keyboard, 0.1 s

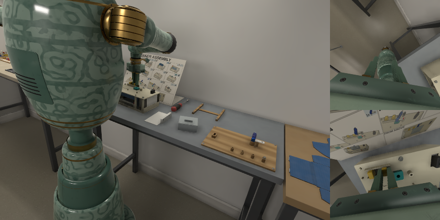R -157 356 1150, 0 100 0, 82 0 -57, 13. L -547 308 1148, 0 100 0, 99 0 12, 38. Base. Camera 1332, 3 42 91, 100 -7 0

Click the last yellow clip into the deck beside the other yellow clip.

R> f4 x13
